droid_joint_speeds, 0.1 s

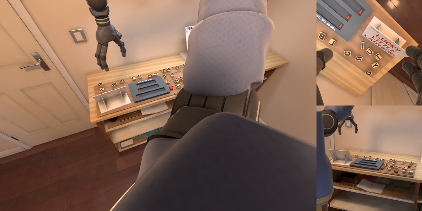R joints -22 134 13 117 -57 27 50, 632 -492 315, 1 0 -100, 0 100 0, 128, tips 0 -76 177, 15 74 178, -15 74 178. Torso joints 738. Base. Head -59 51. Camera 94 -73 708, 32 -54 -78, -86 -52 0

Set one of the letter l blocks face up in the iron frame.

[0.15, -0.17, -0.22, 0.10, -0.04, -0.14, -0.14, 0.26, 0.000, 0.026, -0.004, 0.000, -0.044, -0.004, 0.000, -0.044, -0.004, 0.000, 0.000, 0.000, 0.00, 0.00, 0.00]
